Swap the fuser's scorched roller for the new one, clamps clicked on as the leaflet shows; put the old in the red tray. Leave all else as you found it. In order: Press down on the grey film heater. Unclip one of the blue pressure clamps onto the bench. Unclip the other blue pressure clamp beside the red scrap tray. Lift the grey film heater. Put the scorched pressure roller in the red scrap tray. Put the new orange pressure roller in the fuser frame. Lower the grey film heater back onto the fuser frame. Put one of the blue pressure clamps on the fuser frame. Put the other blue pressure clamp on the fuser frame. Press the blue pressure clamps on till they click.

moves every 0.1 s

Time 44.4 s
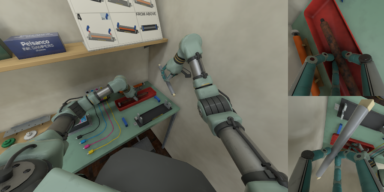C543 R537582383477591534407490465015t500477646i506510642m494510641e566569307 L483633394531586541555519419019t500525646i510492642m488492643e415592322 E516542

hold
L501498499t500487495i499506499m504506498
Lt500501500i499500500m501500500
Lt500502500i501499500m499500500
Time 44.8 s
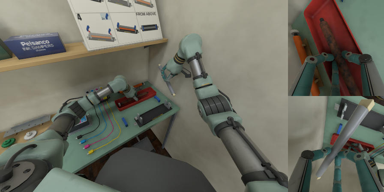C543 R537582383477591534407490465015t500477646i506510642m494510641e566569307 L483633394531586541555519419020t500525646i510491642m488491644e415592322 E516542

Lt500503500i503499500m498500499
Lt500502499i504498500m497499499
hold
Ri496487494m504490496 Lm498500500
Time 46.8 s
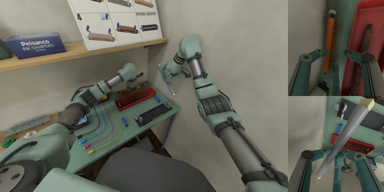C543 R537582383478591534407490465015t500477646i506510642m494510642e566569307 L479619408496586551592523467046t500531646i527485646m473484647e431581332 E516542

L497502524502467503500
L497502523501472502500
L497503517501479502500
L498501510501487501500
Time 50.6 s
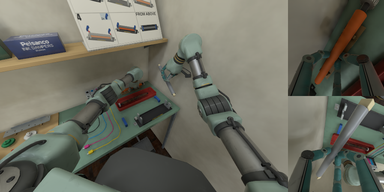C543 R537582383477591534407490465015t500477646i506510642m494510642e566569307 L473633422475588541597524508019t500517644i521486646m489499641e455578335 E516542

L500498497m516504491
L500494497
L500488497t500487493i474519484
L501479495500501501500
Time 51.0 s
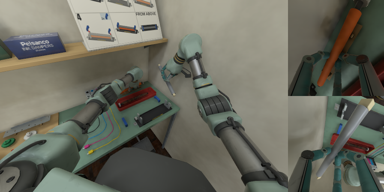C543 R537582383477591534407490465015t500477646i506510642m494510642e566569307 L473632422475588541597524508018t500516644i519485646m489501641e455578335 E516542

L502468493500503502500i477519485m515501492
L505462485497510504500t500493497i485516491m510495497
L508460476494519508500t500496498i488515492m508492498e481492502
L510462469492527511500t500495498i487517492m509492498
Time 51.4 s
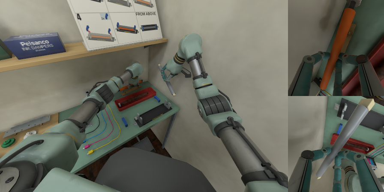C543 R537582383477591534407490465015t500477646i506510642m494510642e566569307 L475622418475588541596529496017t500515644i518485646m489502641e450576335 E516542

L511466465490532513500t500493497i485517490m511493497
Rt500518491i496486494m503489496 L512469465489535514500t500492496i483518489m512494496
L512472466489536515500t500493496m511494496
L512474468489536515500t500494497i484516490m510493497
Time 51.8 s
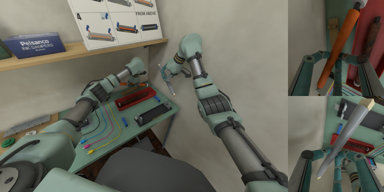C543 R537582383477591534407490465015t500477646i506510642m494510642e566569307 L478613409477589540583539461017t500515643i520486646m490502641e443575335 E516542

L513476468490536515500t500495497m509492497
L513478469490536515500
L513480471490536515500
L513482472490536515500t500493497i480518488m511493497
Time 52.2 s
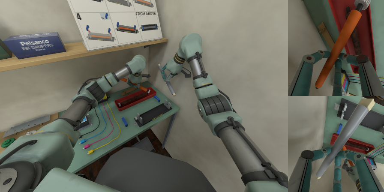C543 R537582383477591534407490465015t500477646i506510642m494510642e566569307 L482607400479589540556545430017t500515643i521486647m490501640e440573336 E516542

L512484474490536515500t500491495i478519485m514494495
L513486474490536514500t500490495i477519484m515495494
L513487475490536514500i478518485m514494494
L514489475490536514500t500492496i478518486m514494495
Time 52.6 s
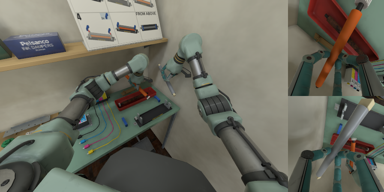C543 R537582383477591534407490465015t500477646i506510642m494510642e566569307 L485604393480590539519542411017t500514643i521487646m491501640e439570336 E516542

L514489475491536514500m514493495
L515491476491536514500m513493495e504490502
L516492476492537514500e504490502
L516494476492537514500e504489502
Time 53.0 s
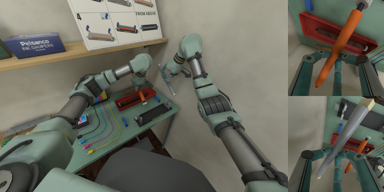C543 R537582383477591534407490465015t500477646i506510642m494510642e566569307 L490602386481591538478534408017t500514643i521486647m491501641e439567337 E516542

L517495476492537514500t500493497i479518487m513492496e505489502
L518497476491536514500
L519498476491536513500m513491496
L520500475491536513500t500494497i479517487e512494502
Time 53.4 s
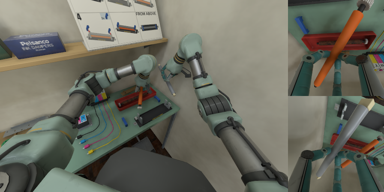C543 R537582383477591534407490465015t500477646i506510642m494510642e566569307 L495602380482591537441520422017t500514643i522487647m491500641e440564337 E516542

L522502474492537513500e512499501
L524505473492537513500i479513489m507499496e515501501
L526507472492537512500e517502501
L528510471492536512500e521504501
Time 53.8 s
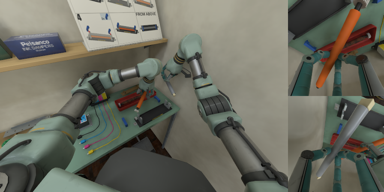C543 R537582383477591534407490465015t500477646i506510642m494510642e566569307 L501604373484592536417507445017t500514643i521486647m491501641e443563338 E516542

L530512471493536511500i481514490m508497497e521509500
L534516469493533510500i482515490m509497497
L538521466494529508500i482516489
L537521467495523506500
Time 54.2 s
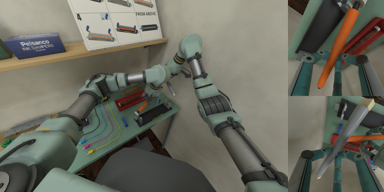C543 R537582383477591534407490465015t500477646i506510642m494510642e566569307 L512609363487593534402493481017t500514643i520485646m490502641e450565338 E516542

L531518472496516504500i482516490
L521512481498510503500i483516490
L512506488499506501500m509496497
hold
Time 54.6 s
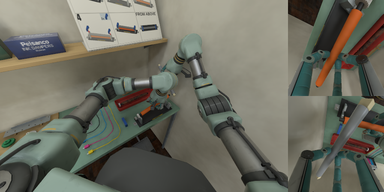C543 R537582383477591534407490465015t500477646i506510642m494510642e566569307 L519614357487593533401489493017t500514643i521486647m491501641e456569337 E516542

L502500496
hold
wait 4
L500498499
L500498500
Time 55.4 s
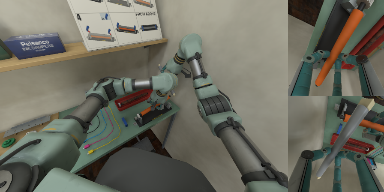C543 R537582383477591534407490465015t500477646i506510642m494510642e566569307 L519614357488594533401490494017t500514643i521486647m491501641e457569337 E516542

hold
hold
hold
L500501499500501501500
L499504499499502503500
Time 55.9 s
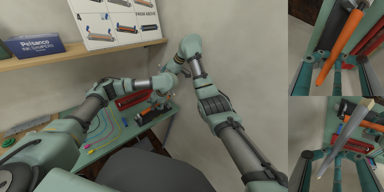C543 R537582383477591534407490465015t500477646i506510642m494510642e566569307 L519614357488594533401490494017t500514643i521486647m491501641e457570337 E516542

L499509499
L499512499499502502500i483516490m508495497e503506499
L498512498e500507499
L497510497500501501500e499506499
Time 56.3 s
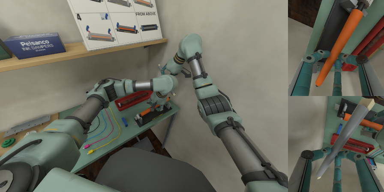C543 R537582383477591534407490465015t500477646i506510642m494510642e566569307 L519618357486594532401487496017t500514643i521487647m491501641e457571337 E516542

L496508496499500502500
L497506496498500503500
L498507497497500505500
L500508498496500506500
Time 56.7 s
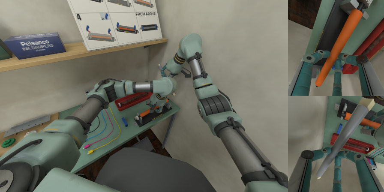C543 R537582383477591534407490465015t500477646i506510642m494510642e566569307 L518621357484594531401484496017t500514643i521486647m491501641e457571336 E516542

L501511500496500506500i482516489m509496496
L502513500
L501516500
L501519499t499493496i481517488m510496496
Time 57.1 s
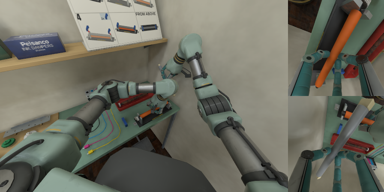C543 R537582383477591534407490465015t500477646i506510642m494510642e566569307 L518625357479594527402479497017t500514643i521486647m491501640e460573336 E516542

L500520499t499492496i480518488m511496496
L500518499i479518487m511497495
L500512499t499491496m512497495e502518495
hold
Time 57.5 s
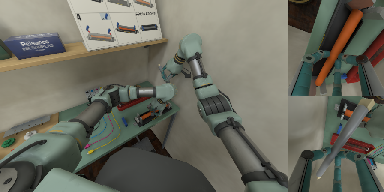C543 R537582383477591534407490465015t500477646i506510642m494510642e566569307 L518631357479594527402479497017t500514643i522486647m491501640e461578335 E516542

Lt499492496
hold
Lt499493496m511496496
hold
L500498499
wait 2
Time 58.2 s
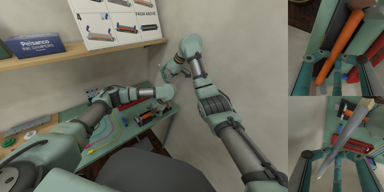C543 R537582383477591534407490465015t500477646i506510642m494510642e566569307 L518631357479594527402479497016t500514643i522487647m491501640e461579334 E516542

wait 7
Rm502489496
Ri497486494m501489496
Rt500518492i496486494
Ri497486494m500489496 Lt500496498i488510494m505499498
Ri496486494m502489497 Lt500499500i499501500m501500500
Lt500501500i501499500m499499500
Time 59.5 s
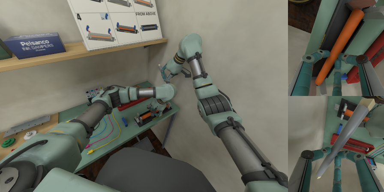C543 R537582383477591534407490465015t500477646i506510642m493510641e566569307 L518631357479594527402479497017t500514643i523486647m491501640e461579334 E516542

Lt500503500i502499500m497498500
Lt500504500i502499499m496498500
Lt500509501i505498499m489493502
Lt500512503i506498500m487489505
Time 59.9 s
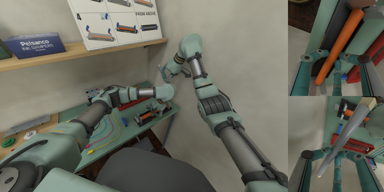C543 R537582383477591534407490465015t500477646i506509642m493510642e566569307 L518631357479594527402479497026t500519643i526484647m487498641e461579334 E516542

Lt500510503i503499500m488489505
Lt500506502i499501500m492491504
Lt500503501
L500497497t500502501m498497501
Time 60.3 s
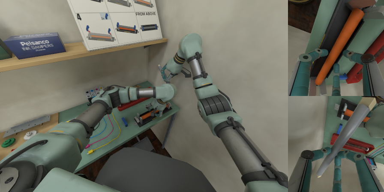C543 R537582383477591534407490465015t500477646i506509642m493510642e566569307 L518631357479594527402479497044t500529646i528484647m475487646e461579334 E516542

L502492496
L503482493t500500501m501500500
L505468490t500494498i493504498m508504498
R500499497500500501500 L498457487501498500500t500497500i498501500m502501500
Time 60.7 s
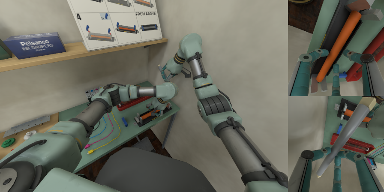C543 R537582383477591534407490465015t500477646i506509642m493510642e566569307 L519627356479594528402479497042t500529647i526485646m476486646e461575335 E516542

R499500495500502502500 L484451487502495498500t500495498i495503498m505503498
R497504492499506503500 L464457487504490497500t500488496i487508494m513507494e466460508
R494508488498512505500 L446470487505485495500t500501501i500500501m498499501
R491513484498517507500 L434484487506482494500t500504502
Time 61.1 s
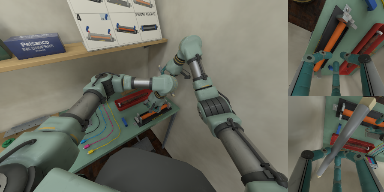C543 R536583382477591534406488467015t500477646i506509642m493509642e566571307 L514616353479593529402481491023t500520644i517490643m485491643e453562338 E516542

R489516482497521509500 L428494487507480494500
R489519480497523510500 L425500486507479494500e429494493
R489519479497524511500 L425501486507479494500e428497487
R489520479497525511500 L426502486507479494500e429500483
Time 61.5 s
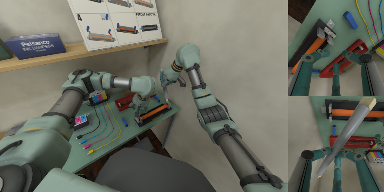C543 R533589377476590537403478491015t500477646i506509642m493509642e569580304 L490614349480592532406490468037t500527647i523487647m477487646e432558337 E516542

R488518479497525511500 L430500487507480495500e433500480
R488519478497525511500 L439501488506483495500
R488520478496524511500 L454501490504487497500
R489519479497524511500t501518492m503490496e498528488 L470499493503491498500
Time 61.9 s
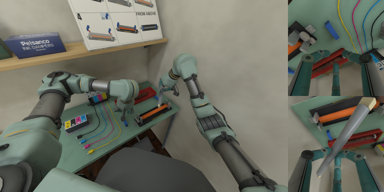C543 R529595371476588541407467517015t500477646i506509642m493509642e570589301 L470614346479591534413499450038t500527647i523487647m477487646e413558331 E516542

R489519479497524511500 L484499495
R490520479497525511500
R489519479496525511500
R488519479496525511500
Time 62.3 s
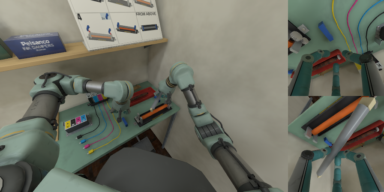C543 R526602365477587544419458541015t500477646i506509642m493510642e570597297 L466615345478591535416500447038t500527647i523487647m477487646e409558329 E516542

R488519479496524511500e492524487
R488519480497524511500
R489518480497523510500
R491515483498520509500
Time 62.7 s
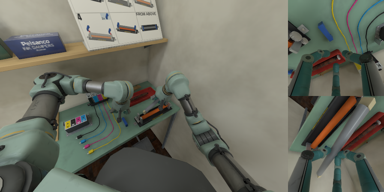C543 R522608360479586547437452561015t500477646i506509642m493510642e568605293 L466615345478591535416500446038t500527647i523487647m477487647e409558329 E516542

R493511486498515507500
R496507491499510504500
R497503494499506503500
hold
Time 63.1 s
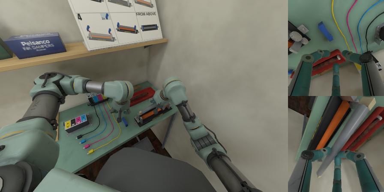C543 R520611357480585548449449569015t500477646i506509642m493510642e567608291 L466615345478591535416500447038t500527647i523487647m477487646e409558329 E516542

R500499497
hold
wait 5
R501498499
R501498500
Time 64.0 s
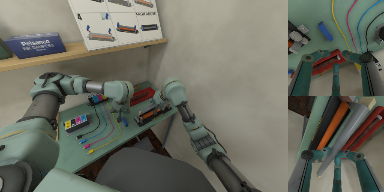C543 R520611357480585548450449570015t500477646i506509642m493510642e567609290 L466615345478591535415500447038t500527647i523487647m477487646e410558329 E516542

hold
hold
Rt501518491i495487493
hold
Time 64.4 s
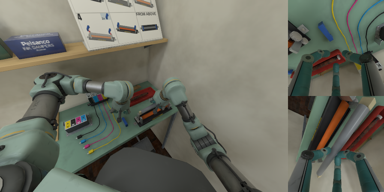C543 R520611357480585548450449570015t500477646i506509642m493510642e566609290 L466615345478591535416500447038t500527647i523487647m477487646e410558329 E516542

hold
R501499497502501500500
R501501496504501500500
R501506496506502500500t501518492m504490495
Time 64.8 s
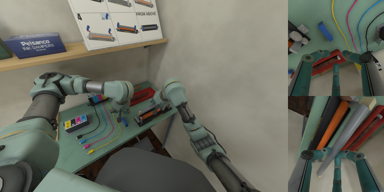C543 R520612357481584550451448570015t500477646i506509642m493510642e566609290 L466615345478591535416500447038t500527647i523487647m477487646e410558329 E516542

R501510496506502500500
R500514497505501501500
R500515497
R498513496e496512490
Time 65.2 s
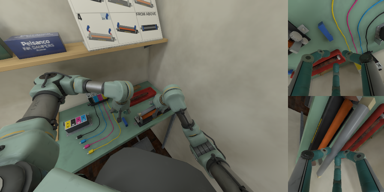C543 R520616356481582554452444568015t500477646i506509642m493510642e566614286 L466615345478591535416500447038t500527647i523487647m477487646e410558329 E516542

R496510495
R496508496499500502500
R498508497497500505500
R501509499496500506500t500517493i493490494m507490494
